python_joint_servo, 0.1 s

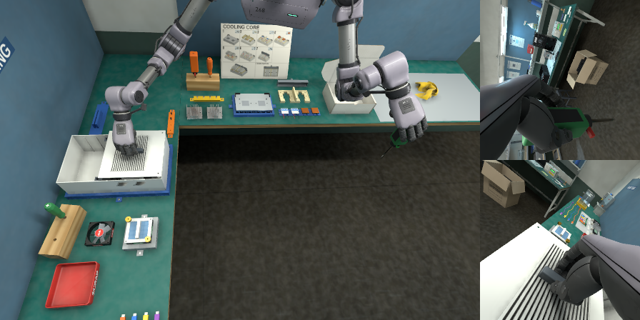R joints 13 33 78 50 -58 -28, 532 -474 173, 2 2 -100, 96 29 2, 9, tips 15 34 124, 21 58 125, 5 58 125, -12 58 121, -30 54 109. L joints 21 21 122 -17 -109 -10, 452 469 459, -15 55 -82, -97 -25 0, 35, tips 14 -22 124, 23 -72 126, 5 -72 125, -13 -72 121, -33 -68 109. Torso joints 698. Base. Camera 1070 -18 1067, -55 -2 -84, -16 98 8
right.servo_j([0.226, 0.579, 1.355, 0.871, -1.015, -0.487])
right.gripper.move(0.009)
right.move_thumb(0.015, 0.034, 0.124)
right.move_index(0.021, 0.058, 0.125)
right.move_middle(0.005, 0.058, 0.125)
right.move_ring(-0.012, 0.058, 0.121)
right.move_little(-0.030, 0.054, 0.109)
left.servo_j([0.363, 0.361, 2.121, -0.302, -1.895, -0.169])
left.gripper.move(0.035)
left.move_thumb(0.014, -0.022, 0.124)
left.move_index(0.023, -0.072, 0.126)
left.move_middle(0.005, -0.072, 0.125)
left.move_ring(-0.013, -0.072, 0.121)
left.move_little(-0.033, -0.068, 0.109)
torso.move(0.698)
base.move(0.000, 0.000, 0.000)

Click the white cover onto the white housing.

right.servo_j([0.230, 0.576, 1.343, 0.876, -1.011, -0.502])
right.gripper.move(0.000)
right.move_thumb(0.023, 0.082, 0.093)
right.move_index(0.018, 0.027, 0.108)
right.move_middle(0.005, 0.044, 0.118)
right.move_ring(-0.012, 0.051, 0.118)
left.servo_j([0.366, 0.360, 2.120, -0.305, -1.896, -0.171])
left.gripper.move(0.020)
left.move_thumb(0.021, -0.074, 0.096)
left.move_index(0.021, -0.042, 0.115)
left.move_middle(0.005, -0.055, 0.120)
left.move_ring(-0.012, -0.065, 0.119)
left.move_little(-0.036, -0.066, 0.109)
